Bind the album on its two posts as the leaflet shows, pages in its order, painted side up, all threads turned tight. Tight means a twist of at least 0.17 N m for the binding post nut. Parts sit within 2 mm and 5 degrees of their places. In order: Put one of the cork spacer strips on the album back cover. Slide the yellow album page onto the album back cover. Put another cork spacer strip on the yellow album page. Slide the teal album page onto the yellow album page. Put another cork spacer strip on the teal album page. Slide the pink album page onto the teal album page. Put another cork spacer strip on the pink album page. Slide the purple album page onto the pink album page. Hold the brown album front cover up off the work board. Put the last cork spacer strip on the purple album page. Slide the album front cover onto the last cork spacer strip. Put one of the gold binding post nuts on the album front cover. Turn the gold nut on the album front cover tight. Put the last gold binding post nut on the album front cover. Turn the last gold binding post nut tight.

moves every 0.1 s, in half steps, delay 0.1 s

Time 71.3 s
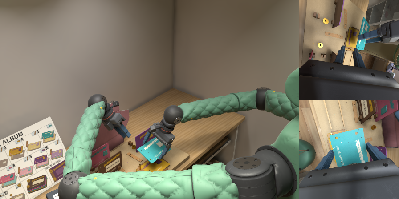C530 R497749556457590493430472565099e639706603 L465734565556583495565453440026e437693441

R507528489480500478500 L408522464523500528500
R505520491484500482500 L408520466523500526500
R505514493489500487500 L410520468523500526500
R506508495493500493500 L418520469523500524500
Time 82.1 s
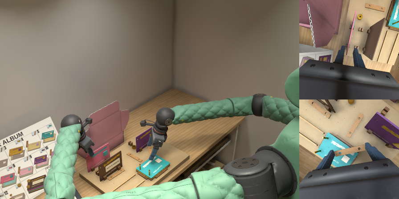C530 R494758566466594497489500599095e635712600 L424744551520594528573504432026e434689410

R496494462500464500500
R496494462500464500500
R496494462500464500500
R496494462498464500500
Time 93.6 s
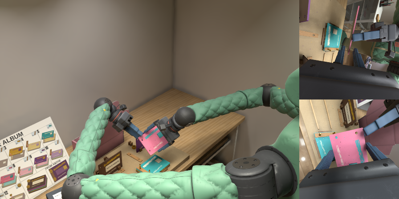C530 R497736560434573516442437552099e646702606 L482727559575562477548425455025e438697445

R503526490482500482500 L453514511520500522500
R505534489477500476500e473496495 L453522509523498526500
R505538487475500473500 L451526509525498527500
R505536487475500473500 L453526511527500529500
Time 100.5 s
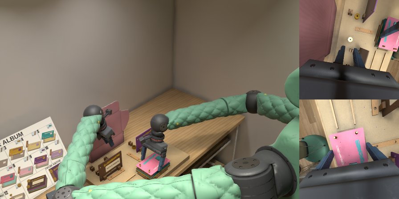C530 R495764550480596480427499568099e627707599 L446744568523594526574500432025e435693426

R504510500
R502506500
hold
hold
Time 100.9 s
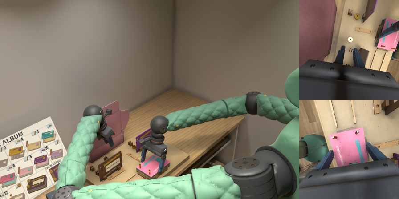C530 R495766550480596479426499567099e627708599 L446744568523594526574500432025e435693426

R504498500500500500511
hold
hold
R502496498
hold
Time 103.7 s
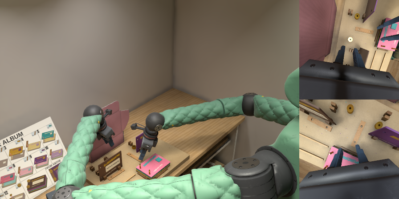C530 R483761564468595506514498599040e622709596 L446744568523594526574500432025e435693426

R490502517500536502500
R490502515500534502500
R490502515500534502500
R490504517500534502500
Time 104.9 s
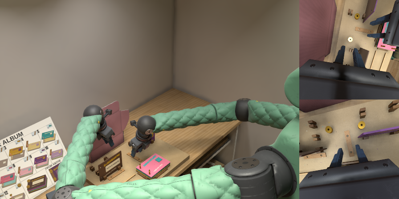C530 R477764572474594523565499576040e614713591 L446744568523594526574500432025e435693426

hold
R504508500498502500500
R504520500
R504524502
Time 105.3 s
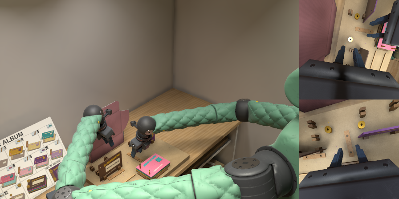C530 R477765572475594522566500575040e614714591 L446744568523594526574500432025e435693426

R504522500
R504518500
R502514498
hold
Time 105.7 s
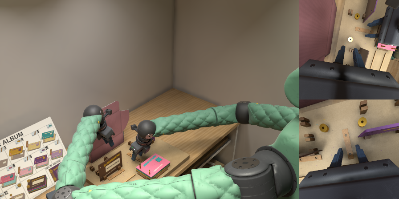C530 R477771572475594522566500575040e614716590 L446744568523594526574500432025e435693426

R502498500
hold
hold
R502496498500502502460
hold
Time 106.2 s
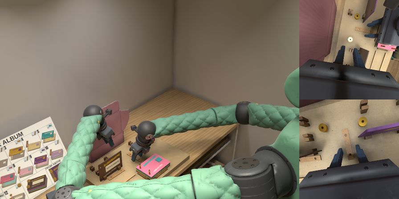C530 R477771572474594522566500575040e614717589 L446744568523594526574500432025e435693426

R504496500500500500500
hold
hold
hold
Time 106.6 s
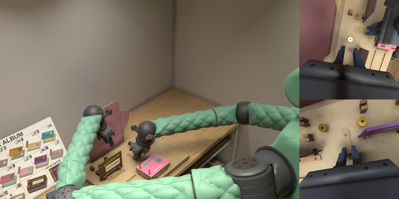C530 R477771572474594523566500575017e614717590 L446744568523594526574500432025e435693426

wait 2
R502484498
R502468496
R503448490
R508436479
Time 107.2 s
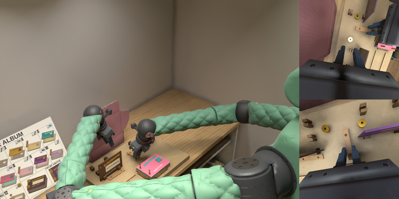C530 R477767572474594523566500575017e614716590 L446744568523594526574500432025e435693426

R510442463
R512452444500502500500
R514470424
R514488410500502500500
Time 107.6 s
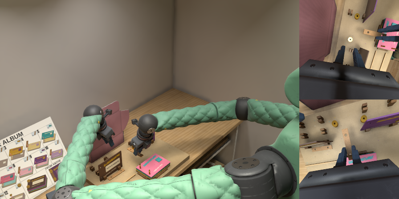C530 R479756562474594523567500574017e613712591 L446744568523594526574500432025e435693426

R515500402
R516504410500502500500
R516504422
R513502436498502500500
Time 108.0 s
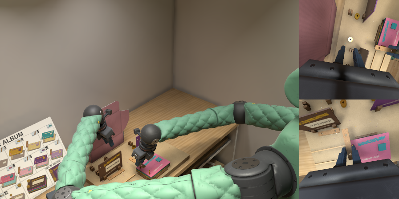C530 R482756542474594523568500573017e608715587 L446744568523594526574500432025e435693427

R511500455
R507500471
R504498483
hold
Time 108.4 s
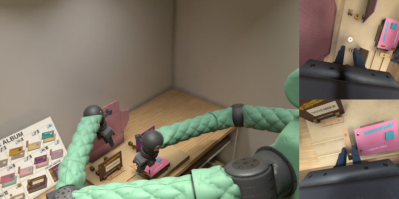C530 R484757533475594523568501573017e606717584 L446744568523594526574500432025e435693427

hold
hold
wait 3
R518498514502500500500
R533500529
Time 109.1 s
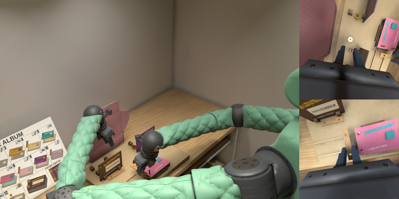C530 R485757534475594523569500573017e607717585 L446744568523594526574500432025e435693427

R536500532
R529500527
R518500516502500500500
R509502505
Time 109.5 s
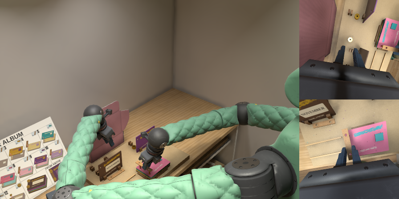C530 R490758540475594524569500573017e612717588 L446744568523594526574500432025e435693427

R504506500
R504510500
R504512500
R502512500
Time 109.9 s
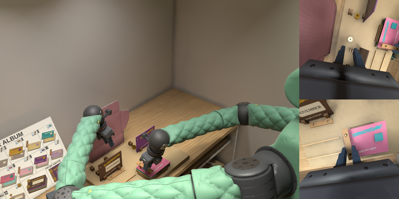C530 R491760540475594524568499573017e614718589 L446744567523594526574500432025e435693426

R502512500
R502510498
R504504498
hold
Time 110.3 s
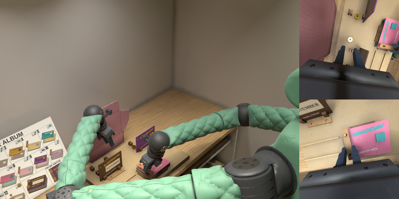C530 R491762540475594525568500573017e614719588 L446744568523594526574500432025e435693427

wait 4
R504496498
R504490498498502500500
R502488498
hold
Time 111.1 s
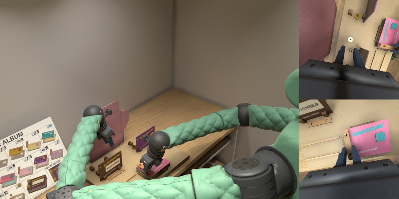C530 R491762540475594524569500573017e614719588 L446744568523594526574500432025e435693427

hold
hold
R504500500
R504504500
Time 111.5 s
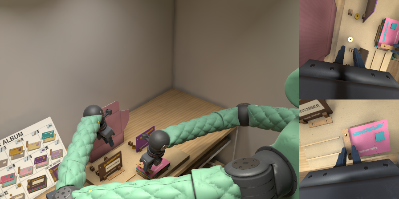C530 R491761540475594524569500572017e614719588 L446744568523594526574500432025e435693427

R502504500
R502502500
R502502498
R504502498
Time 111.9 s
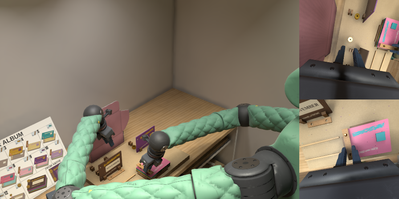C530 R491762540474594524569500572017e614719588 L446744568523594526574500432025e435693427

R504500500
hold
hold
R502502500
R500506500500498500500
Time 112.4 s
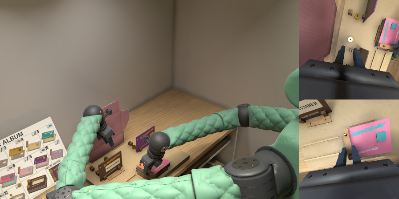C530 R491763540475594524569500572017e614720588 L446744568523594526574500432025e435693427

R502506498
R502504498
hold
hold
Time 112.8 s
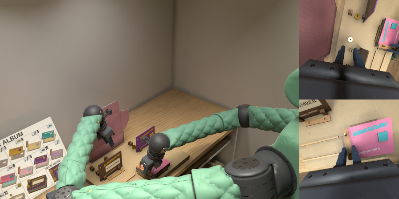C530 R491765540475594524568500573017e615721588 L446744568523594526574500432025e435693427

hold
R502496500502500500515
hold
hold
R504498500
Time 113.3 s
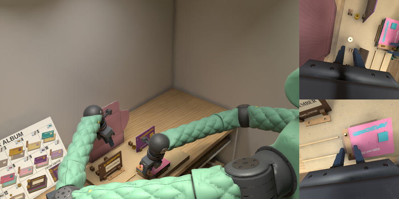C530 R490765540475594524568500573032e614720588 L446744568523594526574500432025e435693427

hold
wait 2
R502482500 L515494506
R502466500500498502500 L532494515
R504452502504492502500 L553492526
